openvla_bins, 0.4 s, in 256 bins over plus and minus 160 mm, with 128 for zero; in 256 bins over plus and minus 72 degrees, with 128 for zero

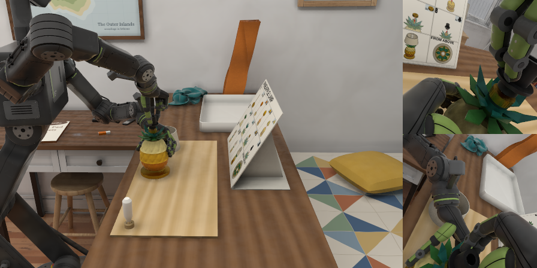R -164 -49 1299, 1 92 39, 25 -38 89, 19, tips 15 28 124, 24 63 125, 6 62 125, -10 43 56, -22 42 51. L -160 53 1344, -13 76 -63, -99 -5 14, 92, tips 16 11 124, 22 -95 126, 5 -98 126, -12 -97 122, -28 -93 107. Base. Camera 650, -1 -93 -38

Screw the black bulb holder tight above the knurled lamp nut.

128 128 128 128 128 128 69 125 111 132 129 138 130 128 137 130 128 128 128 128 128 128 128 128 128 128 128 128 204 128 128 128 128 128 128 128 128 128 128 128 128 128 128 128 128 128 128
